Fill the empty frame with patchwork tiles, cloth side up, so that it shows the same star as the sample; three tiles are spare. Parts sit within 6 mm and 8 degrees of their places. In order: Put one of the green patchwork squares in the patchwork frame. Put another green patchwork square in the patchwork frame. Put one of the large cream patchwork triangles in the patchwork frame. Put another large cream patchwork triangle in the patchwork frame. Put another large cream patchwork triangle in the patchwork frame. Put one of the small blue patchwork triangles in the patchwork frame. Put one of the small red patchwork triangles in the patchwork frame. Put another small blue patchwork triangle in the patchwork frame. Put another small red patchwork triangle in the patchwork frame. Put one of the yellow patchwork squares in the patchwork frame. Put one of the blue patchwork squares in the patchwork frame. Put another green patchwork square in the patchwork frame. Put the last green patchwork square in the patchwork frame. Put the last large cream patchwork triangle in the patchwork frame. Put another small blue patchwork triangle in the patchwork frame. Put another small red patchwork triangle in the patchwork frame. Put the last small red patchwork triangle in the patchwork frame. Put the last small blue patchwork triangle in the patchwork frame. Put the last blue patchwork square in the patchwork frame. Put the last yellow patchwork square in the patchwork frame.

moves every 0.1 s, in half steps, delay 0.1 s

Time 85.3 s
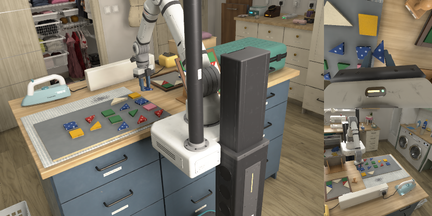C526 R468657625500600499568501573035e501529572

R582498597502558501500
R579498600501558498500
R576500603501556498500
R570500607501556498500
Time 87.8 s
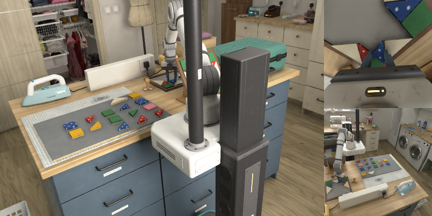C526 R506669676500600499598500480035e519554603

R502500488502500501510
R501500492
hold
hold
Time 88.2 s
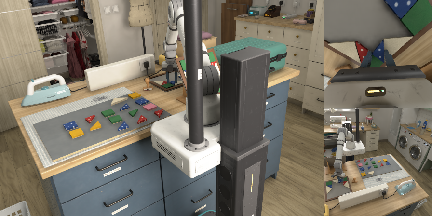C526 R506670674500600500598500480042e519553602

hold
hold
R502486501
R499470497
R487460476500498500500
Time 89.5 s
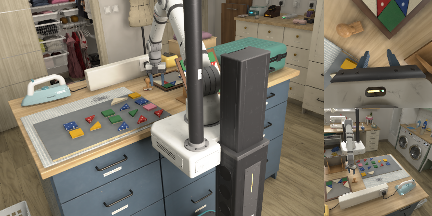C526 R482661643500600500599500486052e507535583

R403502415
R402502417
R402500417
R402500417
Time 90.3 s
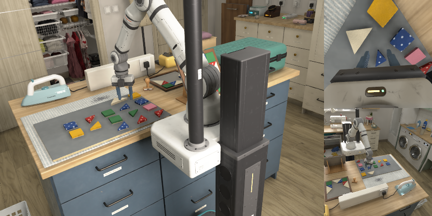C526 R439661606501600501599500487052e485533564

R401498419
R401498419
R401498419
R408498423
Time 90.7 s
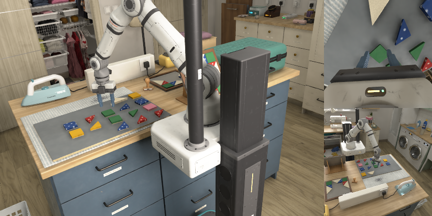C526 R418661587501600501599499487052e474536554

R420498432
R443498450
R464498470
R486500486
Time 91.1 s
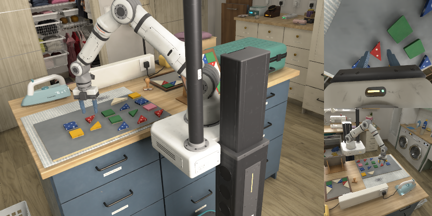C526 R401661573501600501599500487052e465540546

R495500496
hold
hold
hold
hold
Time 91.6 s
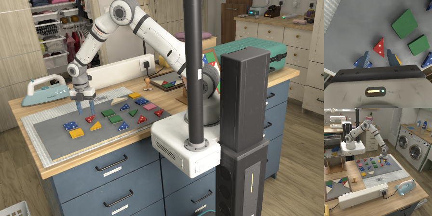C526 R398661571500600500599500487052e464541546

R502514501
R503530503
R503538503
R502534501500500500480
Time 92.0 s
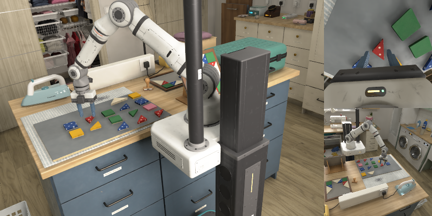C526 R399665571500600500599500487052e463542546

R501522498
hold
R500502500
hold
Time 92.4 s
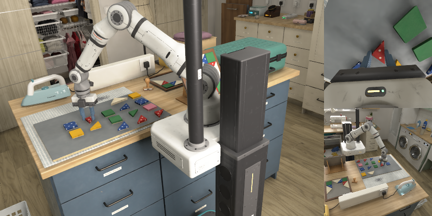C526 R399669571500600500599500487037e461545547

hold
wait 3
R500486500
R505470504500502500500
R524458521500510500500
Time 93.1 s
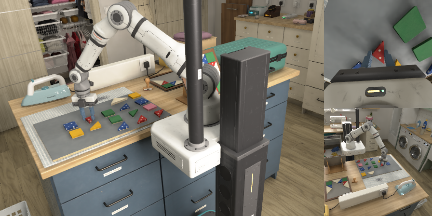C526 R399668571500600500599500487035e462544547

R549458541500520500500
R573468564500530500500
R591480579500538500500
R599490586500540500500
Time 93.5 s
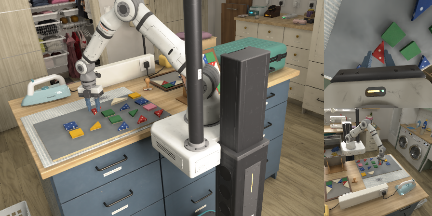C526 R408660580500600500596500473035e470537550

R601494587500538500500
R599498586501538498500
R599500586501538498500
R599498586501536498500
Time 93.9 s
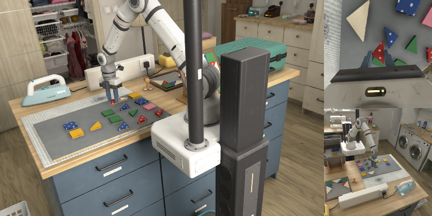C526 R430659599500600500584500446035e482533559

R601498587500536500500
R599498586500536500500
R599498586501536498500
R599498586501536498500
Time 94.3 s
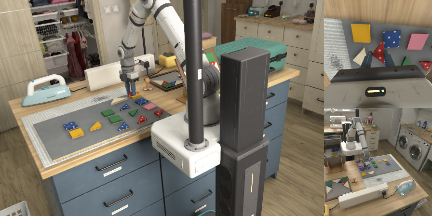C526 R452658618499600499566500425035e493531569

R599498586501536498500
R598498588501536498500
R598498588501534498500
R596496589503534499500
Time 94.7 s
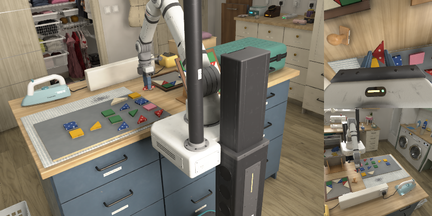C526 R473658637500600499543499410035e504533579

R593496592503536499500
R589496595500536500500
R589498597500534500500
R586498600501534498500
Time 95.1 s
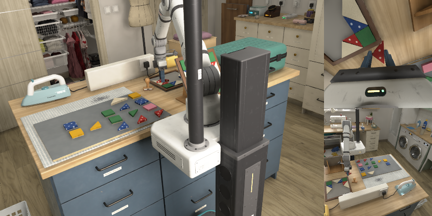C526 R494657657500600499517499402035e514538589

R581496601501536498500
R574496598503534499500
R564498588502530501500
R546498563502522501500
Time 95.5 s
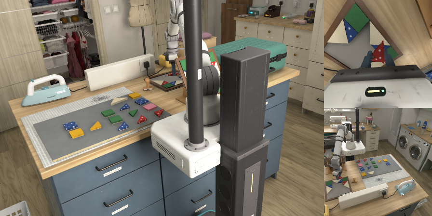C526 R512657679500600499491499400035e523549600

R529498538501512498500
R513498517501506498500
hold
hold
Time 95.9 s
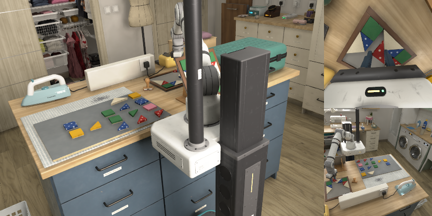C526 R519656689500600499480500402035e526557605

hold
hold
R505510498
R510522495
R513532494
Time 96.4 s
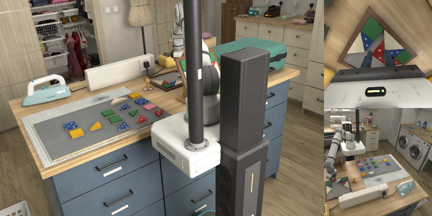C526 R519657689500600500480500402035e526557605

R513538494500498500500
R511540493
R508536496
R505528498
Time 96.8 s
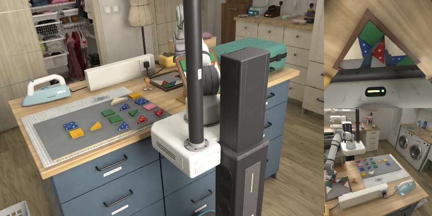C526 R522665687500600500480500402035e527559607

R503520499
R506510496
R509504493500500500510
R509502493
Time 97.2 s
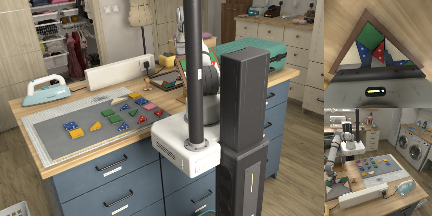C526 R523670687500600500481500402035e528561608

hold
hold
hold
hold
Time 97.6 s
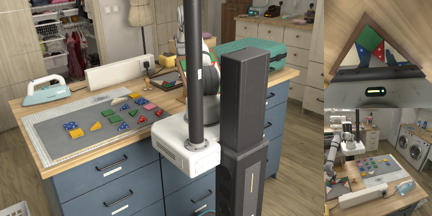C526 R524670686500600500481500402045e529561608

R500486500
R495470496
R480456478500498500500
R459454454500494500524
R435464431500490500500
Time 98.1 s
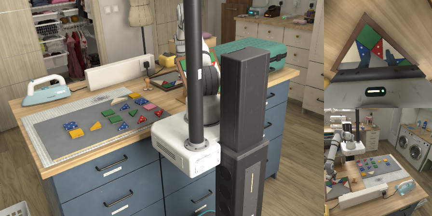C526 R522664684500600500481500402045e528556605

R421476413500488500500
R413484404500486500500
R410490400499486502500
R410494400499486502500
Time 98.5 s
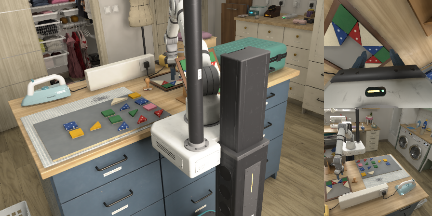C526 R506659667500600500490500401069e520542594

R412496401500486500500
R412498401498486499500
R412500401497486501500
R411500403499486502500
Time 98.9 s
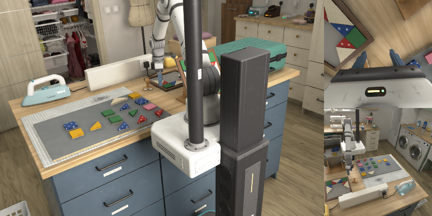C526 R487658645500600500500500400069e510533582

R411498403500486500500
R410500400498486499500
R409500402497486501500
R411500403499486502500
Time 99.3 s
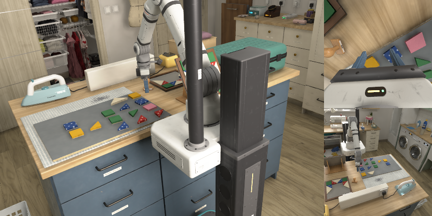C526 R467658623500600500511500401069e500529571

R411498403499486502500
R410500400500486500500
R409500402500486500500
R411500403497486501500
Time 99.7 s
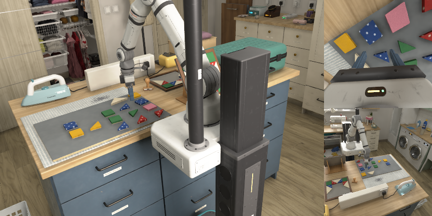C526 R448658601500600501522501402069e491527560

R411498403497486501500
R409500404499486502500
R409500404500486500500
R409502402498486499500
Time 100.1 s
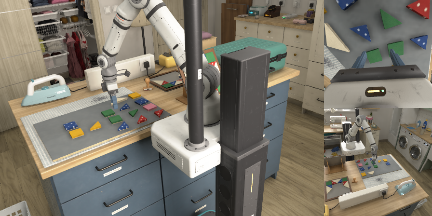C526 R428658580500600501532500405069e481528549

R409502402497486501500
R409504402499486502500
R411504405499486502500
R417508411499488502500
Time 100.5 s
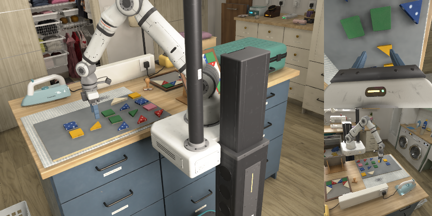C526 R409658558500600500542500409069e471532539

R426510421500490500500
R447510441500492500500
R466506465497494501500
R484502486
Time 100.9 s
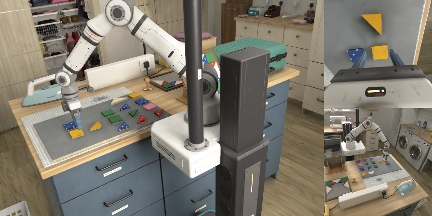C526 R393660541501600501549500413069e462539530

hold
hold
R502500501
R502502501
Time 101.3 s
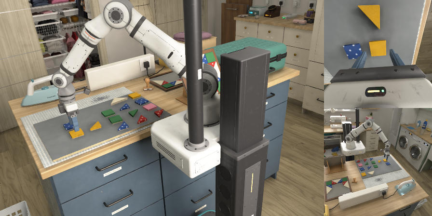C526 R391660539500600500550500413069e461540529

R502516501
R502530501
R502538501
R500534500502498501481
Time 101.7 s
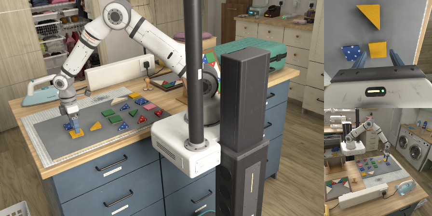C526 R392664539500600499550500413069e460542530

R501522498
R501510498500500500500
hold
hold
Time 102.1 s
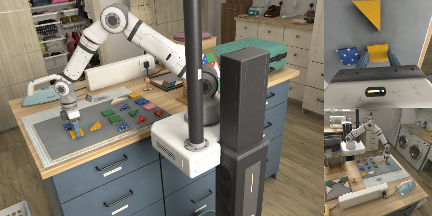C526 R392669539500600500551500414055e457544530

hold
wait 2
R500484500
R504468506
R521456524500498500500
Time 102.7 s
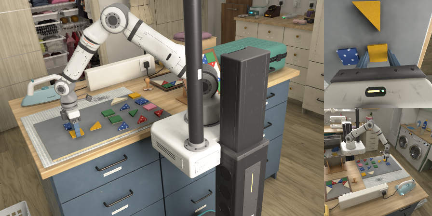C526 R392668539500600500551500414053e458544530

R543456547
R563464573500496500500
R579474594500492500500
R586480600500492500500
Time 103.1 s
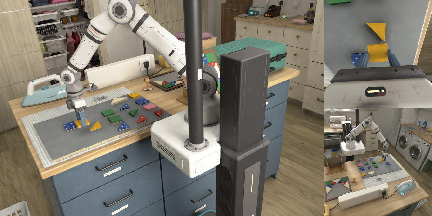C526 R400659549500600500552500415053e466536534

R587484601501492498500
R587488601501492498500
R589490601501492498500
R589490601501494498500
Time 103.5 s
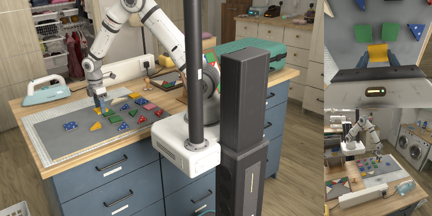C526 R419656571500600499557500418053e478529545

R589488601502494501500
R589490601502494501500
R589488601501492498500
R590490600501490498500
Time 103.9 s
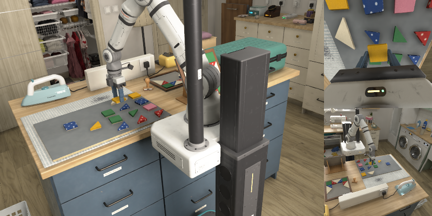C526 R438653593499600500561500421053e489526555

R590490600501488498500
R590488600501486498500
R589488601501486498500
R589490601502488501500
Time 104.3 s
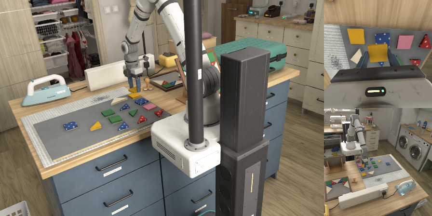C526 R458651615500600499568500427053e498526564

R589490601502492501500
R589492601
R586496605501500498500
R580502609501504498500
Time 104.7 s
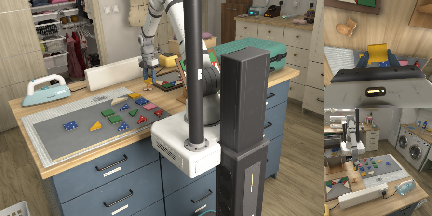C526 R477649637499600500572500431053e508528574

R575508611501508498500
R565514616501510498500
R556520619502512501500
R547524614502518501500
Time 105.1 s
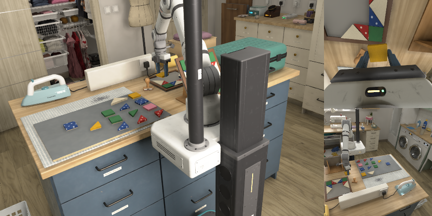C526 R494650661500600499569499428053e514538588

R538526602502522501500
R524520576503520499500
R515512548503516499500
R505502521
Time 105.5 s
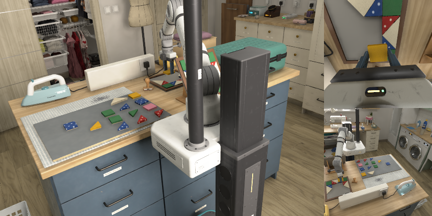C526 R503656683500600499558500419053e518553602

hold
R498500499
hold
hold
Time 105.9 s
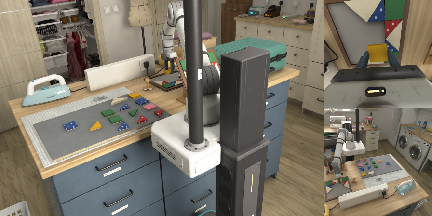C526 R503656686500600500555500417053e518555603

hold
R500510500
R501522503
R501532503
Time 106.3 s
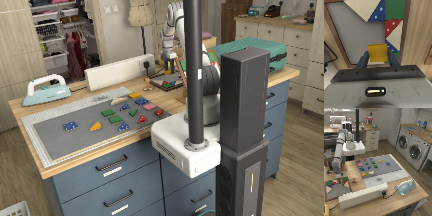C526 R503658686500600500555500417053e518556604

R501538503
R502540501
R502538501
R500528500
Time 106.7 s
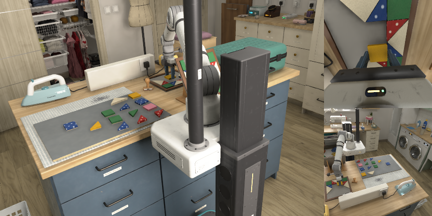C526 R503665686500600500555500417053e518560606

R498520499
R498510495
R497504490499502502510
R497502490499502502509
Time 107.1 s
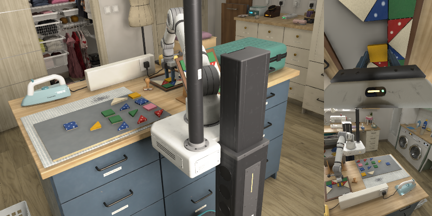C526 R503670686500600500555500417053e518562607

R499500496500500500500
hold
R500500500
hold
hold
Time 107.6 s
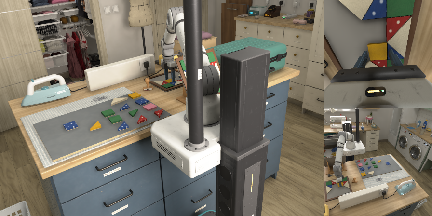C526 R503670685500600500555500416062e518562607

R500486500
R497466497
R483440481
R465424462500500500507
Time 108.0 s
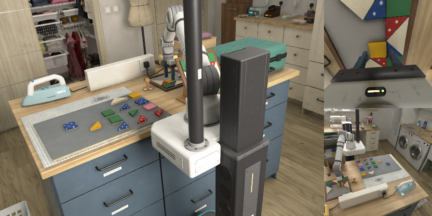C526 R502665684500600500555500416062e518560606

R442422441
R427432425
R418444414
R415454411
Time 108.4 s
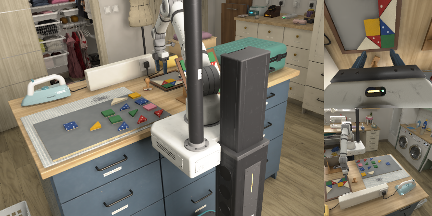C526 R489649671500600501555501416069e513545595

R412468407
R410480407
R408490406
R408500406
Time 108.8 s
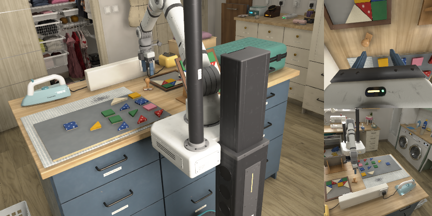C526 R472643653500600501555500416069e505534581

R408510406
R408516406
R408520406
R410520407
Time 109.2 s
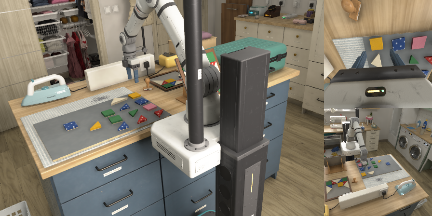C526 R450646630500600500555500416069e496531571

R409518409
R409518409
R407518408
R408518406
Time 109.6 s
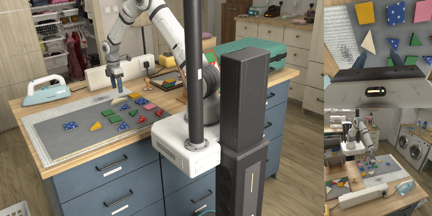C526 R430650609500600500555500416069e486532563

R408518406
R410518407
R410518407
R407518408
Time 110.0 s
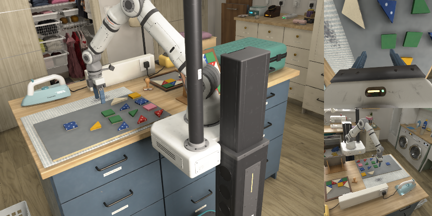C526 R410654589500600500555500416069e474535554

R407520408
R409520409
R416518413
R425514423
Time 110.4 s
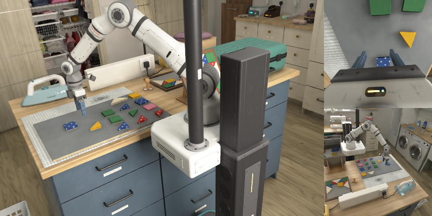C526 R390658568500600500555500416069e462543545

R445510445
R465506467
R484504486
hold
